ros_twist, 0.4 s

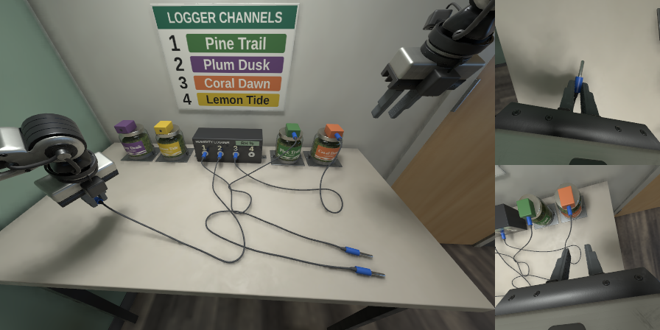R 505 -281 1094, 40 0 -92, 2 -100 0, 28. L 371 400 904, 15 34 -93, 92 -39 0, 13. Base. Camera 126 5 1231, 78 5 -63, 6 -100 0

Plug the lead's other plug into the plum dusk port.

right_twist: {linear: {x: 0.000, y: 0.000, z: 0.000}, angular: {x: 0.00, y: 0.00, z: 0.00}}
right_gripper: {position: 0.028}
left_twist: {linear: {x: 0.107, y: 0.061, z: 0.039}, angular: {x: 0.01, y: -0.01, z: -0.69}}
left_gripper: {position: 0.000}
cmd_vel: {linear: {x: 0.000, y: 0.000}, angular: {z: 0.000}}
